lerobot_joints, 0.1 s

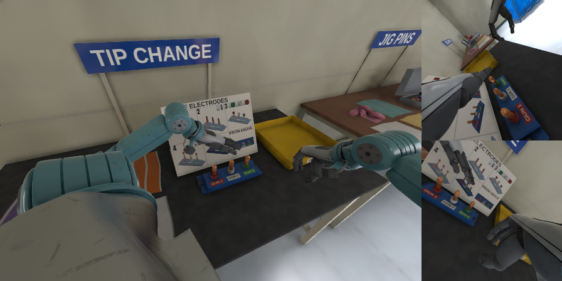R joints 91 -2 -83 65 76 -56 7, 546 137 157, 0 0 -100, 50 87 0, 35, tips 15 22 124, 21 71 125, 4 72 125. L joints -12 52 31 136 61 -81 10, 375 373 137, 2 -2 -100, -98 21 -3, 30, tips 58 -103 75, 27 -143 98, 4 -153 102. Torso joints 297. Base. Head 53 39. Camera 124 68 543, 47 62 -63, 80 -61 0
{"right_j1.pos": 90.6, "right_j2.pos": -1.6, "right_j3.pos": -83.4, "right_j4.pos": 65.0, "right_j5.pos": 76.3, "right_j6.pos": -56.3, "right_j7.pos": 7.0, "right_grip.pos": 36, "right_thumb_x.pos": 15.0, "right_thumb_y.pos": 21.8, "right_thumb_z.pos": 124.1, "right_index_x.pos": 21.4, "right_index_y.pos": 71.5, "right_index_z.pos": 125.2, "right_middle_x.pos": 4.1, "right_middle_y.pos": 71.6, "right_middle_z.pos": 125.0, "left_j1.pos": -11.7, "left_j2.pos": 51.8, "left_j3.pos": 31.2, "left_j4.pos": 136.2, "left_j5.pos": 61.0, "left_j6.pos": -81.4, "left_j7.pos": 10.3, "left_grip.pos": 31, "left_thumb_x.pos": 57.5, "left_thumb_y.pos": -102.8, "left_thumb_z.pos": 74.7, "left_index_x.pos": 26.7, "left_index_y.pos": -142.8, "left_index_z.pos": 97.6, "left_middle_x.pos": 4.1, "left_middle_y.pos": -153.0, "left_middle_z.pos": 102.4, "t1.pos": 296.6, "forward.pos": 0.0, "left.pos": 0.0, "turn_left.pos": 0.0, "pan.pos": 52.7, "tilt.pos": 39.0}

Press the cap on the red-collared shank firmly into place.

{"right_j1.pos": 90.7, "right_j2.pos": -1.6, "right_j3.pos": -83.4, "right_j4.pos": 65.1, "right_j5.pos": 76.3, "right_j6.pos": -56.3, "right_j7.pos": 7.1, "right_grip.pos": 36, "right_thumb_x.pos": 15.2, "right_thumb_y.pos": 21.6, "right_thumb_z.pos": 124.1, "right_index_x.pos": 21.4, "right_index_y.pos": 71.5, "right_index_z.pos": 125.2, "right_middle_x.pos": 4.2, "right_middle_y.pos": 71.7, "right_middle_z.pos": 125.0, "left_j1.pos": -12.7, "left_j2.pos": 50.3, "left_j3.pos": 31.9, "left_j4.pos": 136.3, "left_j5.pos": 61.1, "left_j6.pos": -79.8, "left_j7.pos": 8.1, "left_grip.pos": 30, "left_thumb_x.pos": 50.5, "left_thumb_y.pos": -105.8, "left_thumb_z.pos": 74.7, "left_index_x.pos": 26.9, "left_index_y.pos": -143.2, "left_index_z.pos": 97.1, "left_middle_x.pos": 3.9, "left_middle_y.pos": -153.2, "left_middle_z.pos": 102.1, "t1.pos": 296.5, "forward.pos": 0.0, "left.pos": 0.0, "turn_left.pos": 0.0, "pan.pos": 52.7, "tilt.pos": 39.0}
